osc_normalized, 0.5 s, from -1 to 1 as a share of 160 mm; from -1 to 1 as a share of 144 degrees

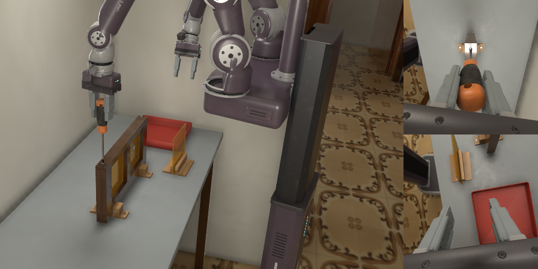R 390 -270 312, -8 42 -91, 98 19 0, 54. L 372 319 370, 0 0 -100, 100 1 0, 33. Base. Camera -326 1354 928, 32 -84 -44, -92 -39 8

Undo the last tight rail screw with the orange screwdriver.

[0.000, -0.002, 0.000, 0.000, 0.000, 0.000, -0.16, -0.004, -0.007, -0.004, 0.000, -0.003, 0.408, 1.00, 0.000, 0.000, 0.000]
